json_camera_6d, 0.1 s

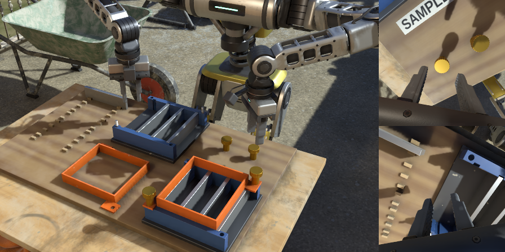R -169 -85 1324, 1 82 57, 99 -9 12, 30. L 172 20 1175, 1 82 57, -26 -54 80, 46. Base. Camera 781, -1 -82 -57
{"right": {"position": [-0.169, -0.085, 1.324], "rotation": [-0.147, -0.560, 0.816, 0.989, -0.090, 0.116], "gripper": 0.030}, "left": {"position": [0.172, 0.020, 1.175], "rotation": [-0.966, 0.159, -0.206, -0.260, -0.545, 0.797], "gripper": 0.046}, "base": [0.000, 0.000, 0.000]}

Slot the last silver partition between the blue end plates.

{"right": {"position": [-0.182, -0.094, 1.340], "rotation": [-0.308, -0.536, 0.786, 0.951, -0.181, 0.250], "gripper": 0.030}, "left": {"position": [0.172, 0.020, 1.175], "rotation": [-0.966, 0.159, -0.206, -0.260, -0.545, 0.797], "gripper": 0.046}, "base": [0.000, 0.000, 0.000]}
